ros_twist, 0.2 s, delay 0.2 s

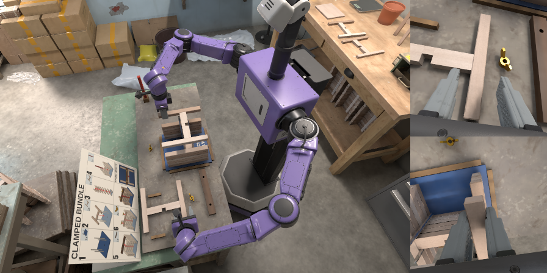R 502 -149 223, 0 0 -100, -17 -98 0, 21. L 568 266 71, -12 -74 -67, -99 15 0, 51. Base. Camera 567 557 1042, -19 -52 -83, -93 38 -2

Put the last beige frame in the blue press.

right_twist: {linear: {x: 0.007, y: -0.003, z: -0.087}, angular: {x: 0.00, y: 0.00, z: 0.00}}
right_gripper: {position: 0.000}
left_twist: {linear: {x: 0.001, y: 0.002, z: -0.045}, angular: {x: 0.00, y: 0.00, z: 0.00}}
left_gripper: {position: 0.051}
cmd_vel: {linear: {x: 0.000, y: 0.000}, angular: {z: 0.00}}
